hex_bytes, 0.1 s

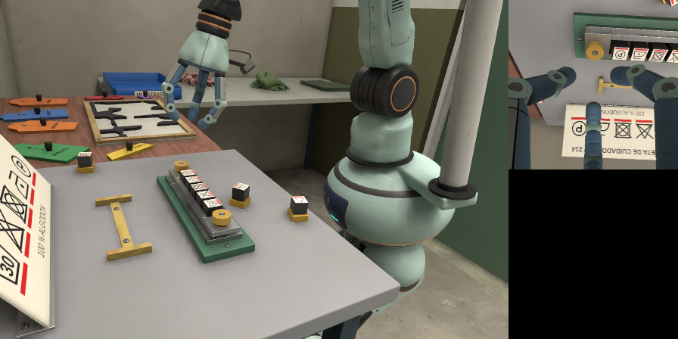R -105 176 639, -22 97 -10, 2 -10 -100, 41, tips 0 -28 147, 25 14 146, -25 14 147. Base. Camera 323, 3 39 92, 100 -8 0

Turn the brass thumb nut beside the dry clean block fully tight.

8337E47D17887368B9B6B800800800800800800800800800800800800
